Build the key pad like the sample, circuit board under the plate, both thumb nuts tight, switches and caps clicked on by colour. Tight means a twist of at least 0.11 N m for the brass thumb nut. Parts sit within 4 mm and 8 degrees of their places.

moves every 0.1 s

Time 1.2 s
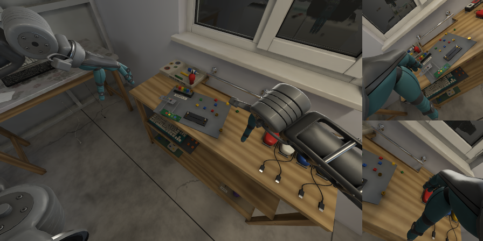C552 R562597317501600500566500575096t515488623i521606624m504606625r487607622e590561219 L444577345500600500434500425096t515512623i521394624m504394625r487393622e358552275

hold
B500500497
B500500487
B500500474
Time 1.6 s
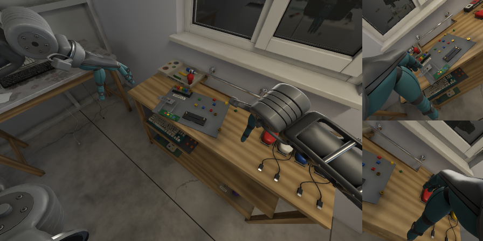C552 R562598317501600500566500575096t515488623i521606624m504606625r487607622e590561219 L444577345500600500434500425096t515512623i521394624m504394625r487393622e358552275

B500500460
B500500448
B500500437
B500500429
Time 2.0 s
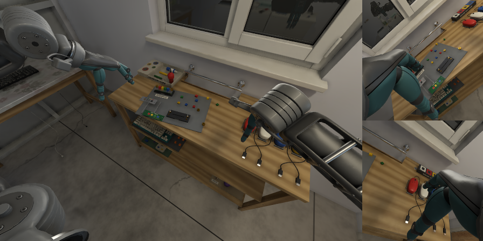C553 R564598315501600500567499574096t515488623i521606624m504606625r487607622e589562219 L447577345499600500433500426096t515512623i521394624m504394625r487393622e357553274

B500500422
B500500418
B500500416
B500500417
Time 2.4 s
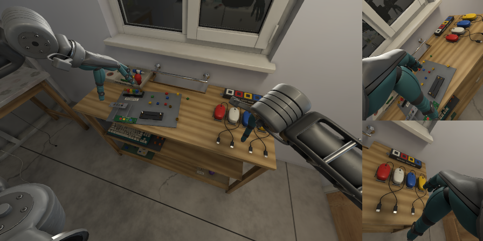C553 R563598314501600500568499574096t515488623i521606624m504606625r487607622e588562218 L446577344499600500432500426096t515512623i521394624m504394625r487393622e356553274

B500500420
B500500426
B500500433
B500500443
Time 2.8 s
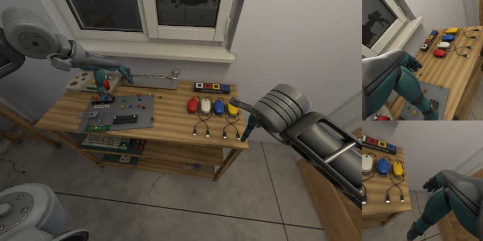C553 R564597316501600500567499574096t515488623i521606624m504606625r487607622e589561220 L447577346499600500433500426096t515512623i521394624m504394625r487393622e357552276

B500500454
B500500467
B500500480
hold
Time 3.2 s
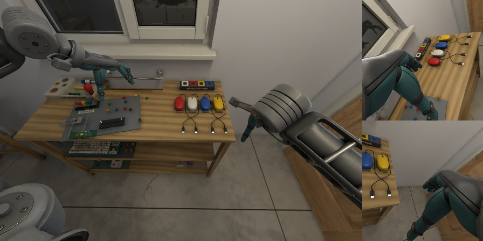C553 R565600313501600500565500576096t515488623i521606624m504606625r487607622e593564216 L447579340499600500435500424096t515512623i521394624m504394625r487393622e361554270

hold
hold
hold
hold
hold
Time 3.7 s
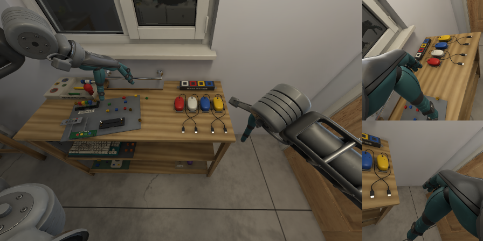C553 R565600313501600500565500576096t515488623i521606624m504606625r487607622e593564216 L447579340500600500435500424096t515512623i521394624m504394625r487393622e361554270

Li498500500m500513500r500505501
Li496500500m500539491r500528499
Li495500500m501556468r501560477
Lm502544454r502557452
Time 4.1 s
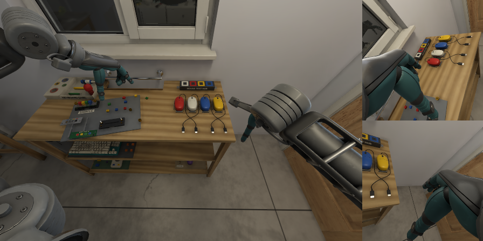C553 R565600313501600500565500576096t515488623i521606624m504606625r487607622e593564216 L447579340500600500435500424082t515512623i517394624m504436613r484430618e361554270

Li498500500m502520462r506530449
Lr502506470
Lm500501494r500500491
Lr500500497
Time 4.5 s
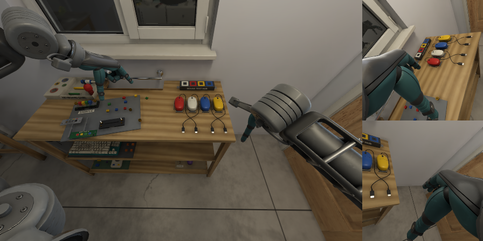C553 R565600313501600500565500576096t515488623i521606624m504606625r487607622e593564216 L447579340500600500435500424072t515512623i515395624m506456575r490460568e361554270

L497502500500499500500t500491501i500509501m500500499
L491507500500497500500t500488502i500511502
L481515500500493501500t500487500i500513499
L471523500500490502500t500490496i500513491
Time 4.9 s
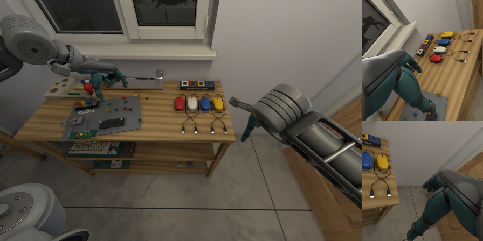C553 R565600313501600500565500576096t515488623i521606624m504606625r487607622e593564216 L442583340499600500440499420051t515498624i515410624m506456574r490460566e360554266

L463529501500487502500t500489489i500513485
L459533501500485502500t501487486i500509489
L458534501500484502500t500488496i500507500m500500498r500500499
L458534500500485502500t500499496i501501496m500501500r499500500
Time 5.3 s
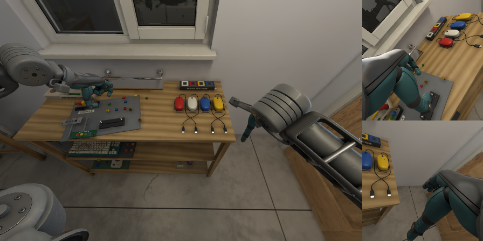C553 R565600313501600500565500576096t515488623i521606624m504606625r487607622e593564216 L425596341496600499457498410029t516483614i515423614m506456573r490460566e358551252

L457534501500485502500t500497497i501503498m500501500
L457534501500485502500t500490494i501509496m500500498r500500498
L457534501500484502500t499501498i499498500m500499500r501500500
L457534501500484502500t500499500i500502498m500500499r500500499e502497485
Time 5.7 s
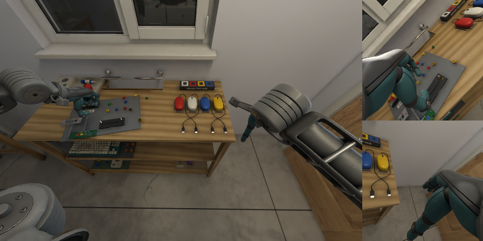C553 R565600313501600500565500576096t515488623i521606624m504606625r487607622e593564216 L408610341494600498477497403025t515480609i516426610m506456573r490460565e359549242

L457534501501484503500t500506498i499494498m500500502r500500501e501499489
L458534501501485503500i500496498r500500501e500501492
L458534501500485503500
L458535501500485502500
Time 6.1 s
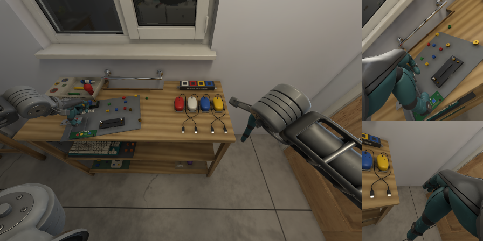C553 R565600313501600500565500576096t515488623i521606624m504606625r487607622e593564216 L393622341492600498496497400030t516484607i516422608m506457574r490460566e359549238

L459536501500484502500t500501500
L461538501500484502500
L468541501500487502500e495517509
L479544501500491502500e494521512
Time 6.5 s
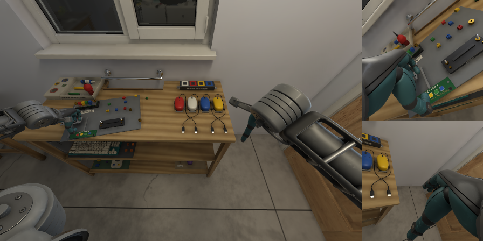C553 R565600313501600500565500576096t515488623i521606624m504606625r487607622e593564216 L377637342490599496517497401031t516485607i516421608m506457574r490460566e358552241

L489543500e494521511
L496534500
L499523500
L500511500
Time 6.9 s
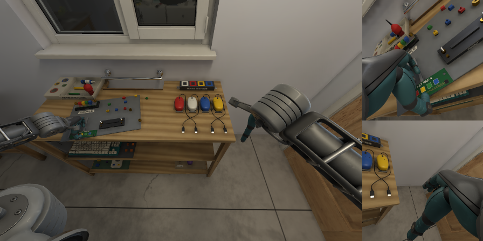C553 R565600313501600500565500576096t515488623i521606624m504606625r487607622e593564216 L375652342490599495520497402031t516485607i516421608m506457574r490460566e356559245

hold
hold
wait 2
L501504500
L502508499500499500500
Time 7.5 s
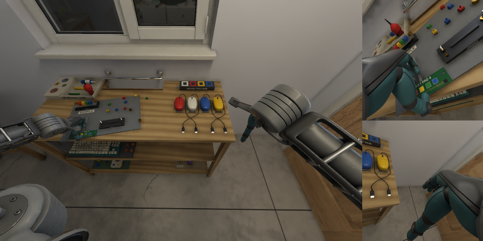C553 R565600313501600500565500576096t515488623i521606624m504606625r487607622e593564216 L375653342489599495520497402031t516485607i516421608m506457574r490460566e356560245

L502511499
L501511500
L501509501
L500507500
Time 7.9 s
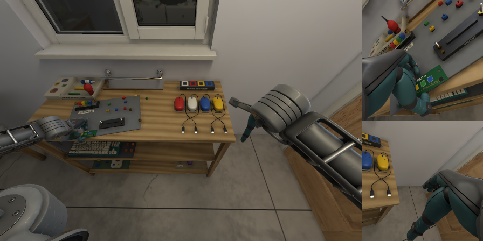C553 R565600313501600500565500576096t515488623i521606624m504606625r487607622e593564216 L375657341490599495521497402031t516485607i516421608m506457574r490460566e356562247

L500504500
hold
hold
hold
Lt501495499i501505500
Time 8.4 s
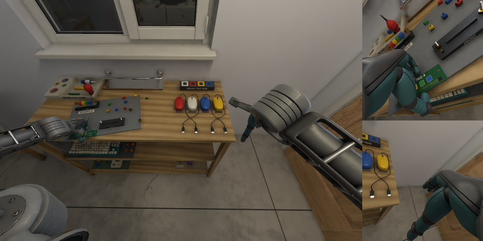C553 R565600313501600500565500576096t515488623i521606624m504606625r487607622e593564216 L375658341489599495521497402031t516485607i516421608m506457574r490460566e356563247

hold
Li501505500
Lt500496500i500505500
Lt500497500i500505500
